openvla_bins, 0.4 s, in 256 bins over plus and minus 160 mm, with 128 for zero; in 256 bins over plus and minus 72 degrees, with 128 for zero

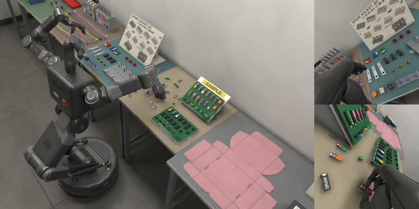R 19 -47 1934, -5 71 71, 61 58 -54, 4, tips 18 33 107, 19 59 108, 6 44 64, -10 41 57, -22 41 52. L -605 -528 2066, -5 71 70, -70 48 -53, 96, tips 15 12 123, 21 -106 124, 4 -106 125, -13 -107 122, -28 -104 102. Base. Camera 1346, 5 -71 -70

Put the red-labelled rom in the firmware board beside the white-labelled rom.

166 157 77 128 127 127 0 128 128 128 128 128 128 128 129 128 128 128 128 128 128 128 128 128 127 128 128 128 255 128 128 128 128 128 128 128 128 128 128 128 128 128 128 128 128 128 128
